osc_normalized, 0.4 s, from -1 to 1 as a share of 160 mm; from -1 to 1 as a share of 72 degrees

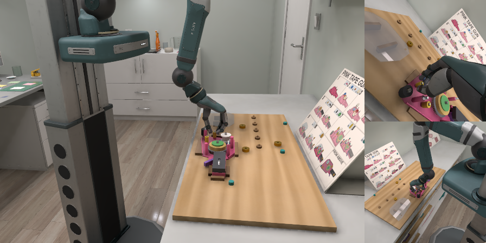R 421 140 57, 2 -5 -100, 92 40 0, 13, tips 15 31 124, 24 59 126, 6 58 125. Base. Camera 771 -843 493, -41 84 -36, 90 43 -3

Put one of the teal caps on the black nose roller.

[0.000, 0.002, 0.021, 0.000, 0.000, 0.000, 0.66, 0.000, 0.009, -0.001, 0.000, 0.017, -0.001, 0.000, 0.017, -0.001, 0.000, 0.000, 0.000]
